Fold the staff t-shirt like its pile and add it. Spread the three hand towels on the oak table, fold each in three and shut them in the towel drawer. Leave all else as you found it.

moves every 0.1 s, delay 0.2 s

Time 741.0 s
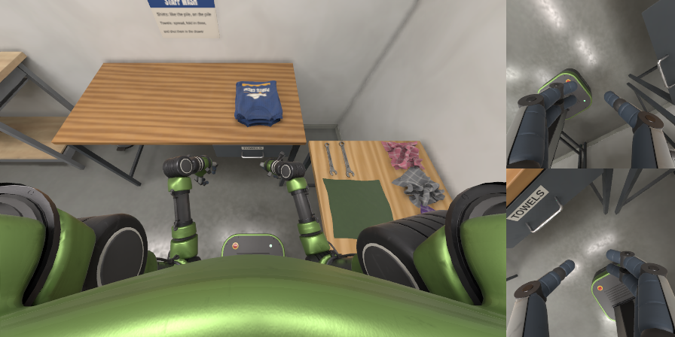C563 R522696346500596528588513454047t500467645i512531646m488531646e556654238 L446682332500600505562496578039t500529646i512473647m488472647e445653234 E500563

R516480480495504501500t500496500i500504500m500504500
R514483483495504501500
R512485485496503501500i500502500m500503500
R510488488497503501500m500502500
R508490490497502501500
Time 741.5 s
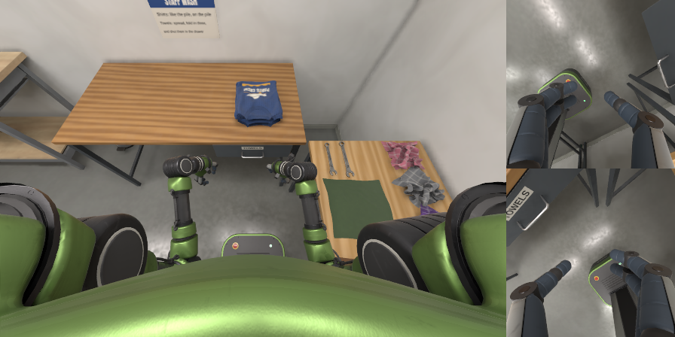C563 R529688337500598521585511448057t500462645i512536646m488536646e556653233 L446682332500600505562496578039t500529646i512473647m488472647e445653234 E500563

hold
hold
hold
hold
R500499499
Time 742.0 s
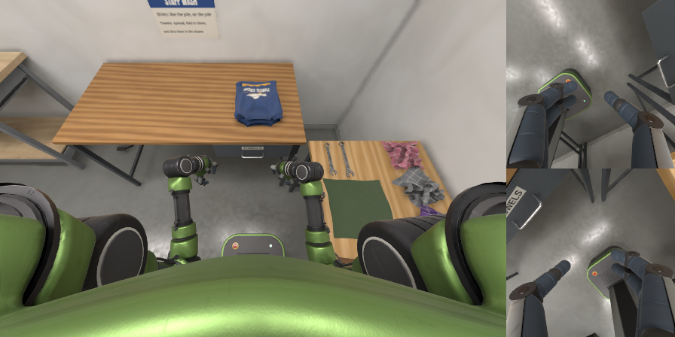C563 R532684333500599517583510445059t500461645i512537646m488538646e556653231 L446682332500600505562496578039t500529646i512473647m488472647e445653234 E500563

hold
hold
hold
hold
hold
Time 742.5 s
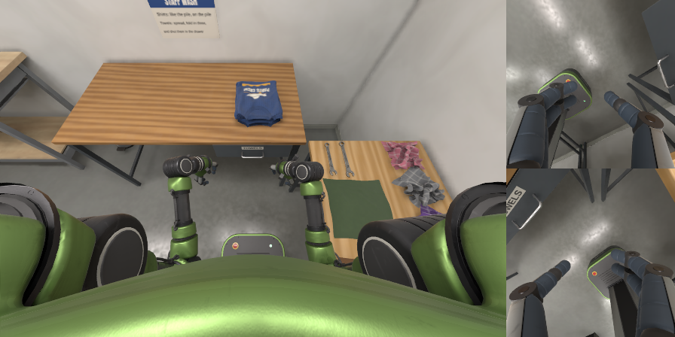C563 R532684333500599517583510445059t500461645i512537646m488538646e556653231 L446682332500600505562496578039t500529646i512473647m488472647e445653234 E500563

hold
hold
hold
hold
hold
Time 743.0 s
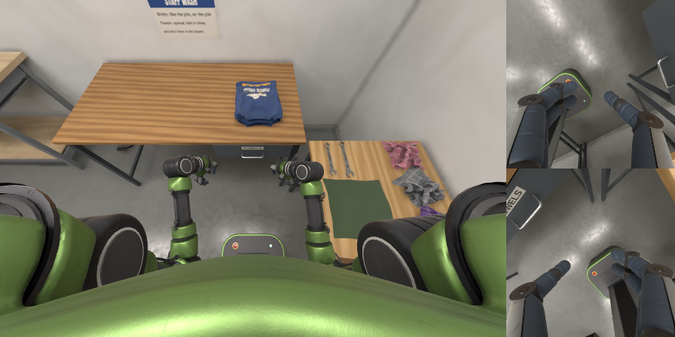C563 R532684333500599517583510445059t500461645i512537646m488538646e556653231 L446682332500600505562496578039t500529646i512473647m488472647e445653234 E500563

done
